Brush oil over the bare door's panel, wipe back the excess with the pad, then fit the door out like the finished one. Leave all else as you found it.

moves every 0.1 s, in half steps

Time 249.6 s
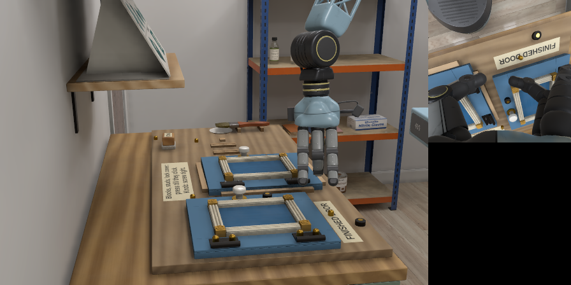C518 R562603521505599487481488402041t500463660i530622660m500527660r470625657e618445574

R508512460505472504500t500508497
R510510461504472506500t500507500m500499500
R509510463504472506500t500497503i500502498m500493497r500498502
R508512467502474505500t500502501i500504496m500499500r500501500
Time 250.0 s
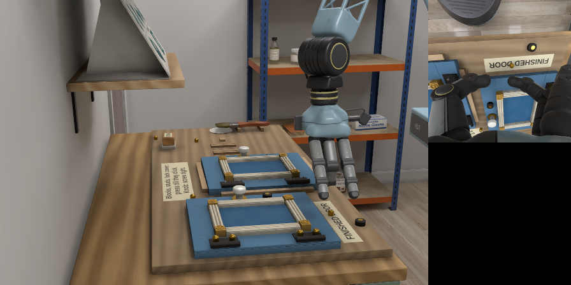C518 R563605512503600492503491400031t500470658i530622660m500525660r470624657e615447568

R506514472503478503500
R506516477503482503500
R506516477503484503500
R506514479501484503500m500501500
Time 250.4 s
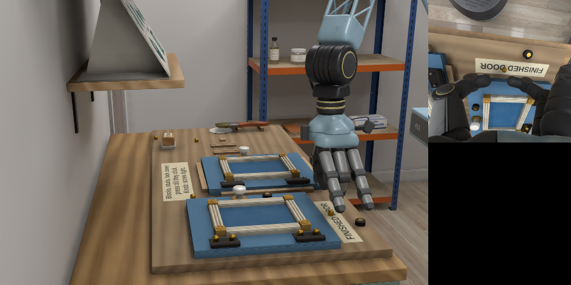C518 R565609507502600494518494402030t500471658i530622660m500525660r470624658e611449564

R502512482501486503500
R502512488502490501500
R503512492502494501500
R500510494502496501500
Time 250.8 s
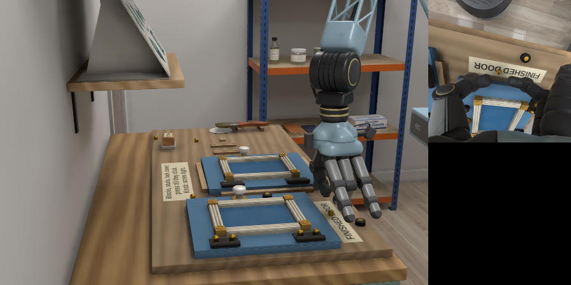C518 R565612504502600496526496404030t500472658i530622660m500525660r470624658e609451561

R501508496500496500500
R501508496
R501506498499498502500
hold
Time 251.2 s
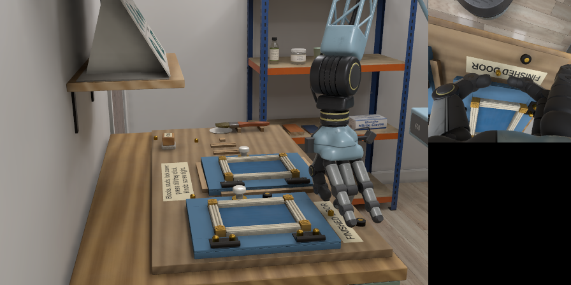C518 R565614503501600496529496404030t500472658i530622660m500525660r470624658e607452560

R501502498
R500502500
R500502500
hold
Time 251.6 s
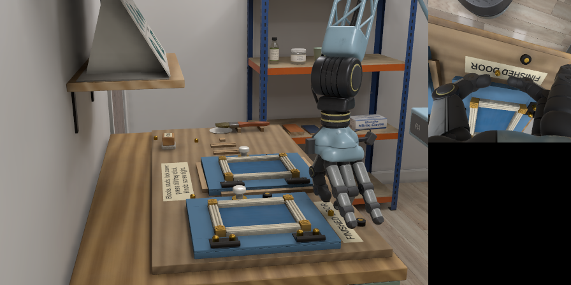C518 R566614503501600496529496404030t500472658i530622660m500525660r470624658e607452560

hold
R499500502
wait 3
R500504500t500504500i500503497m500497500
R499510502t500505500m500495500
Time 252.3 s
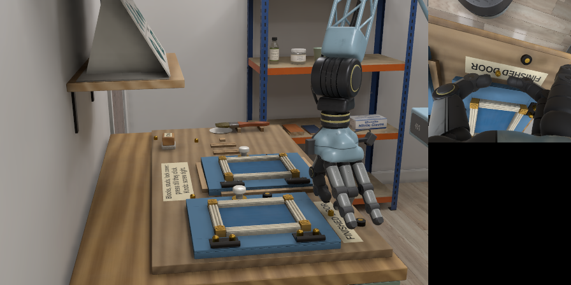C518 R565615503501600496529496404028t500473658i530621660m500524660r470624658e607452560

R499518504t500501500m500499500
R501524503t500504498i500502498m500493497r500499501
R502524501t500500499i500504496m500499500r500501499
R500520500i500504496m500498499r500501499
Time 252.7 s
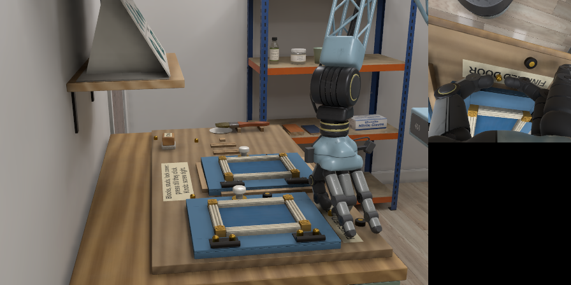C518 R565619503501600496529496404021t500476657i530620661m500520659r470624658e604454558

R500512500t500506497i500502498m500490496r500498501
R500506500t500500501i500504496m500501501r500501499
Rt500502500i500504496m500498500
R499502502t500499502m500506503
